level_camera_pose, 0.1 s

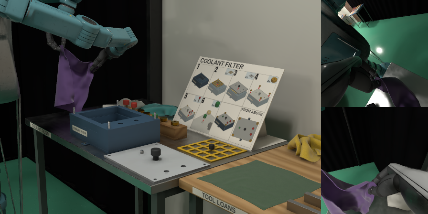R -289 301 1914, -71 70 -9, -6 6 100, 0, tips 15 40 125, 21 51 126, 4 49 126. L -405 208 1849, 23 97 7, 91 -24 35, 0, tips 16 -41 123, 21 -55 125, 4 -56 124. Base. Camera 511, 0 24 97, 100 0 0
R428575728429570491494506600000t500500500i500500500m500500500 L399552712523597507591476535000t500500500i500500500m500500500 B500500500

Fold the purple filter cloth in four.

R428574728435574484486509599000t502520493i499487494m501492496 L397554711526596505594473522000t500487495i499510496m500501499
